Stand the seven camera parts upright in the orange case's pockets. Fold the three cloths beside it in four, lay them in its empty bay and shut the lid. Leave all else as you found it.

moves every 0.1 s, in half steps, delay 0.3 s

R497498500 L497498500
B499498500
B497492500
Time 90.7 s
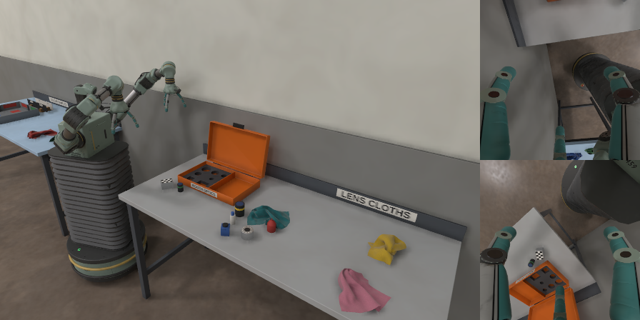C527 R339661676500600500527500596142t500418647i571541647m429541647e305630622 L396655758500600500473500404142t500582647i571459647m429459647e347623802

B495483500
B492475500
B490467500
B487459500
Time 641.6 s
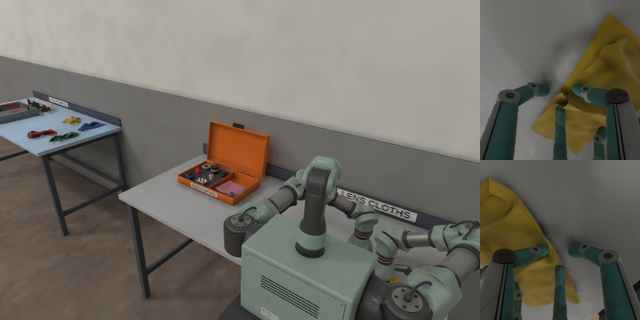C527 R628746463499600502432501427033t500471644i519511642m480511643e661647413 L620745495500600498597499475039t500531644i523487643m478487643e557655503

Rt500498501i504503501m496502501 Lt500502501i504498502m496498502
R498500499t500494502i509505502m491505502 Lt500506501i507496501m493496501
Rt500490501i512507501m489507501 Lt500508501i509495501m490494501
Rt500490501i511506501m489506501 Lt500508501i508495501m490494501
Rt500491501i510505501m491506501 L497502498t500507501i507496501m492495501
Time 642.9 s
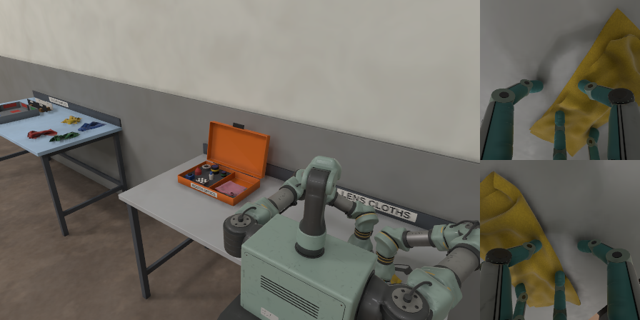C527 R628745463499600502431501427064t500460646i534520646m465520646e661647413 L620745494500600499597499475063t500540646i533481646m466480646e557655502

Rt500504501i497498501m502499501 Lt500496501i497502501m503502501
Rt500500502i503501503m497502503 Lt500501503i503498504m497498504
Rt500499502i504502503m496502503 Lm496498504
R497498500t500498501i504502502m496502502 Lt500502502i504498503m496498503
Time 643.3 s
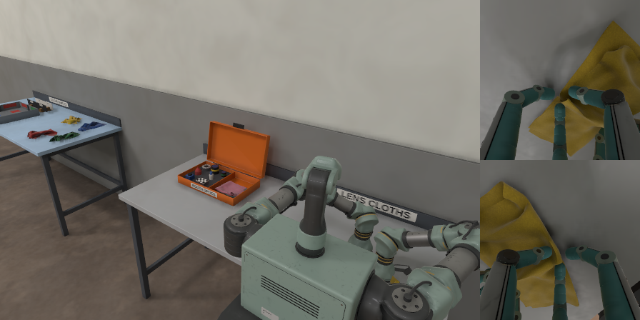C527 R628746463499600502432501427020t500478642i514508641m487508640e661648414 L620746494500600498597499475021t500522642i514492640m485491640e557655502

Rt500494502i507504503m493504503e496496505 L500500497t500506502i507496502m493496502
Rt500489502i510506502m489506503 Lt500510502i511494502m490494502e507504495
Rt500488502i511506502m489506502 Lt500511502i511493502m489494502
Rt500490502i510506502m490506502 Lt500510502i508495501m490494502
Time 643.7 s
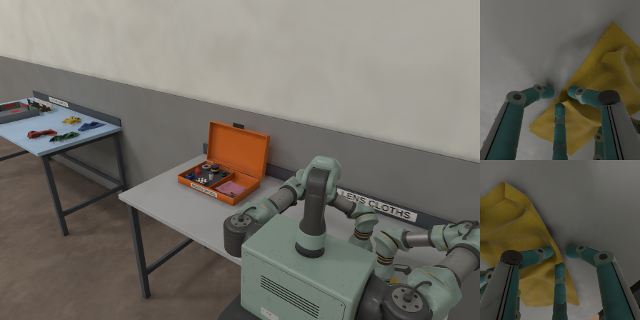C527 R627746463499600502432501427026t500478644i518510644m483510644e661647414 L620745494501600498597499475026t500522645i517490644m482490644e557655503

Rt500493501i508505501m492505501 Lt500508501i506496501m492495502
Rt500495501i507505501m494504501 Lt500506501i505497501m493496502
Ri506504501m495504501 Lt500505501i504498501m494497501
Rt500502500i498499500m503499500 Lt500498500i498502500m502501500
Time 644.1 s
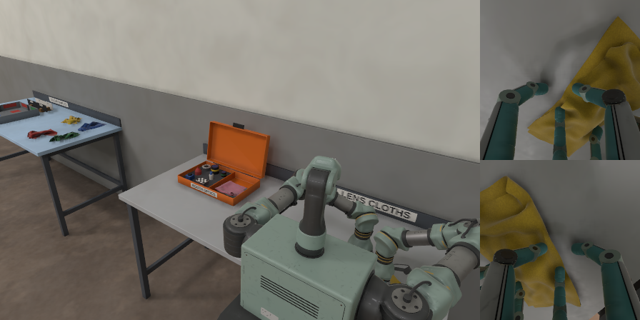C527 R627745463499600502431501427047t500467646i527515646m473515646e661646414 L621745494501600498597499475047t500532646i527484646m473484646e557655502

R497504500t500510498i488493497m512493497 L497504498t500490498i489507497m511506497
Rt500516495i481489493m519489493 Lt500484495i481511493m519511493
Rt500517494i480488492m520489492 Lt500483495i480511492m519511492
Rt500509497i489494496m511494496 L497500498t500491497i490506496m510506496
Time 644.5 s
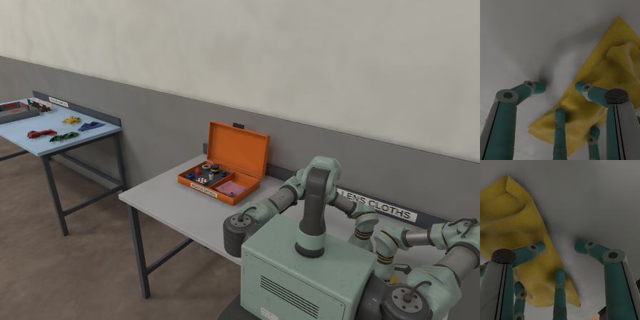C527 R627745463499600502431501427048t500468646i527516646m473516646e661646414 L621745494501600498597499475047t500533646i527485646m473484646e557655502

Rt500502501i499499501m501499501 Lt500498501i499501501m501501501
R498496499t500498503i504502504m496502504 Li504498504m497498504
Rt500496503i506503504m494503504 Lt500504503i506497504m494497504
R497498500t500492503i509505504m491505504 L497498498t500507503i510494504m491495504
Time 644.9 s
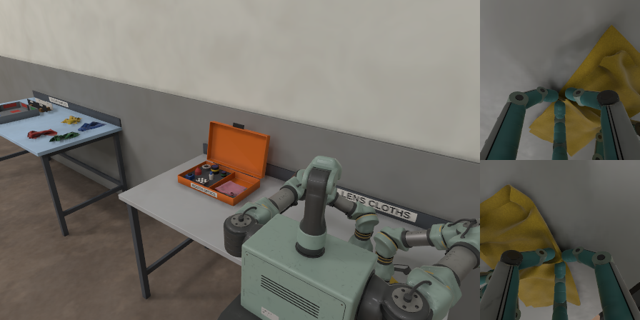C527 R627746463499600502431501427011t500482641i510506639m490506640e660647415 L621746494500600498597499475011t500518642i510494640m490494639e557655502

Rt500490503i511507504m489506504 Lt500510503i511493504m488494504
Rt500490503i510506503m490506503 Lt500510503i510494503m490495503
Rt500491502m492505502 Lt500509502m492495502
Rt500493502i505503502m493504502 Lt500507502m493496502
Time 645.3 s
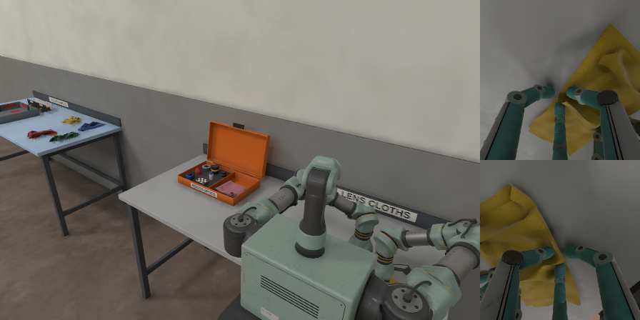C527 R627745463499600502432501427028t500477645i519511645m482511645e660646415 L621745494501600499597499475028t500523645i520489645m481489645e557655502

Ri504502501 Li504498501
Rt500500501i501500501m499501501 Lt500500501i500500501m499499501
Rt500505498i494497498m506497498 L497504498t500495498i493504497m506504498
R500504500t500511496i487492495m514492495 Lt500488496i485509494m514508495
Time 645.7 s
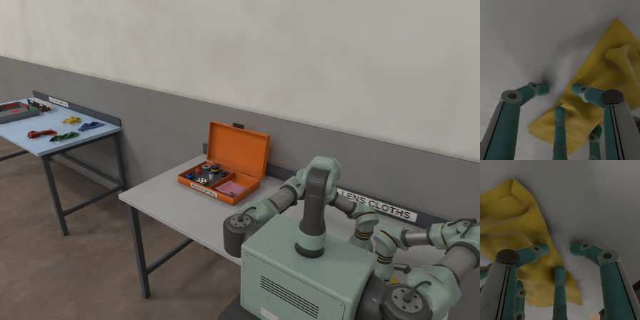C527 R627745464499600502432501427041t500470647i524514646m475514646e660646415 L621745494501600498597499475042t500530647i525486646m475486646e557654502

Rt500515495i482490492m518489492 Lt500484494i480512490m520511491
Rt500510497i488493495m513493495 Li486508494m514508494
Rt500504500i496498499m504498499 Lt500496499i495503499m505503498
Rt500499502i502501503m498501503 Lt500501502i503498504m497499503
Rt500497502i504502503m496502503 Lt500504504i506497505m495497505
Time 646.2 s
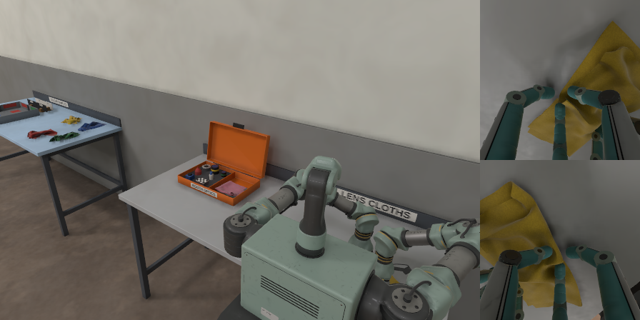C527 R627746464499600502431501427012t500483643i511506641m489506641e660647415 L621746494500600498597499475010t500517642i509495640m490494640e557655502

Rt500497502i504502503m496502503 Li506497504m495497504
Ri503502502m497502502 L498498499m496498503
Rt500497502i503502502m497502502 Lt500502502i502498502m497498502
Ri503502502m497502502 Li502499502
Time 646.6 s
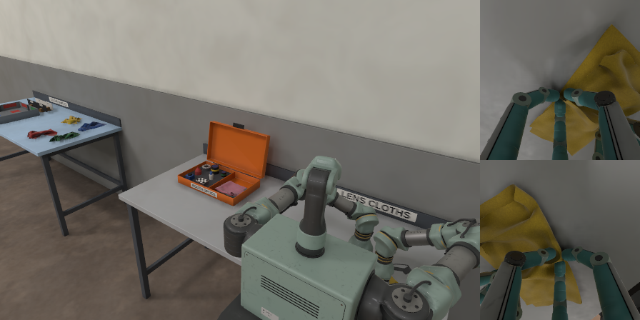C527 R627746464499600502432501427013t500483644i511507643m488506643e660647415 L620746494500600499597499475011t500516644i510494643m489494643e557655502

Rt500497502 Lt500502501i502499501m497498501
R497502500i502501501m497502501 L498502496t500503501i502499501m496498502
R496502502t500501502i500500502m499501502 L499502494
Rt500501500i497498499m503498499 Lt500497499i495503498m504502499
R496502505t500507497i489494495m511494495 L499502494t500491497i487507494m511507495
R496504505t500514493i481489489m519489489 L499502494t500486494i482510489m517510490
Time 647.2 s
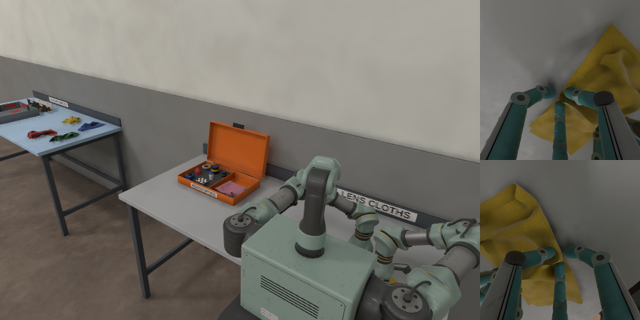C527 R627745464499600502431501427019t500482645i515509645m485508645e660646415 L621745493501600499597499475017t500517645i514492645m486492645e557655502

R496502505 L499500494
R495498503 L498498493t500491496i490506494m510506494
L498498493
R496500502 L498498493
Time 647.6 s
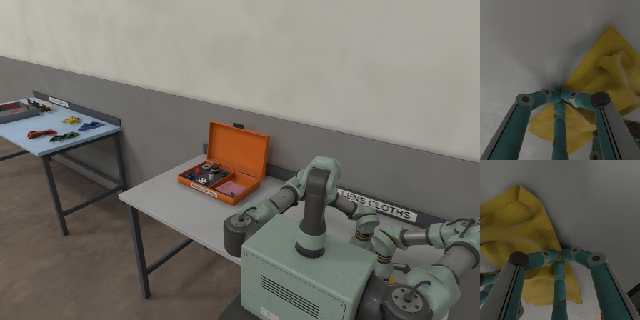C527 R627746465499600502431501427005t500489643i509503642m491504643e660647415 L621746493500600498597499475000t500511643i505497641m494496641e558655502

L498498496t500491496i490506494m510507494
Li489506493
Ri487494493 Lm511507493
Lt500490495
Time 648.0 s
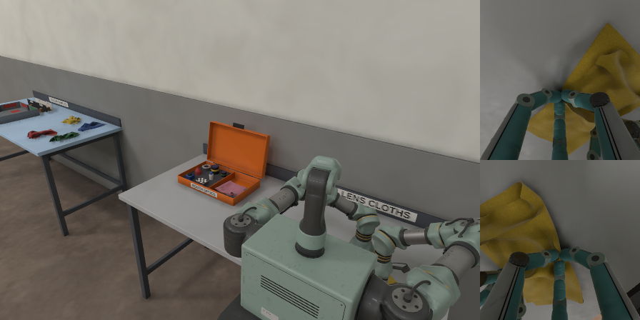C527 R627746465499600502432501427004t500489643i508503642m491504643e659647416 L621746492500600498597499475000t500510643i505497642m494496642e558655501

hold
Rt500509496
hold
Rm515493492 Li488507493
Ri486494492
hold
Rm515492491 Lm512508493
Li488507492
R498498499 L498498499
R498492499 L498492499t500489495
R498484499503500500500t500510495 L498484499498500499500t500489494
R500474497 L498474499497500500500m512508492
R500468497504500501500m516493491 L497466500t500488494i487507492
R498464496i487494492m516492490 L497462498496500499500
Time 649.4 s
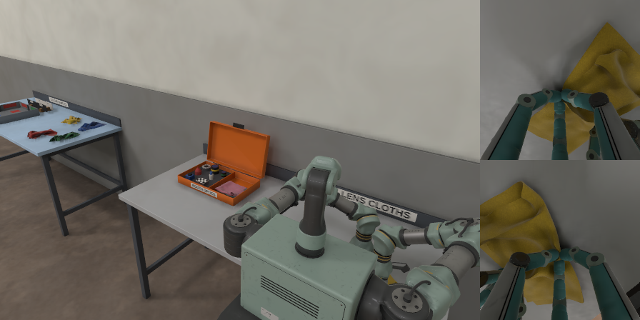C527 R627745465499600502432501427004t500489644i508503643m491504644e660646416 L621745492500600498597499475000t500510644i505497643m494496643e558654501

R497464498t500510495 L497464498m513508491
R496464499503500500500 L496464499i487508491
R497464500503500500500 L497464500497500500500
R498464499504500501500 L497464500496500499500
